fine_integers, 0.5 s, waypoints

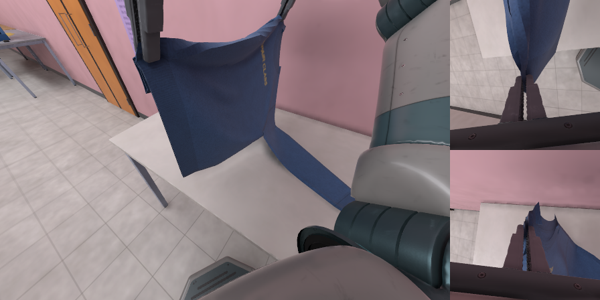R 743 -549 1248, 50 -6 -86, -78 -47 -42, 6. L 421 -38 1247, 35 22 -91, -78 -47 -42, 6. Base. Head -24 46. Camera 128 -36 1304, 63 -28 -72, -41 -91 0
74262,-54867,124839,-24262,14766,-6989,645,42139,-3774,124712,-23973,13489,-2905,602,0,0,0,-4205,7982

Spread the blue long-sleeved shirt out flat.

74861,-53257,135320,-22782,14687,-8715,719,42733,-2195,135261,-22700,12807,-3735,0,1,2,2,-4203,7983
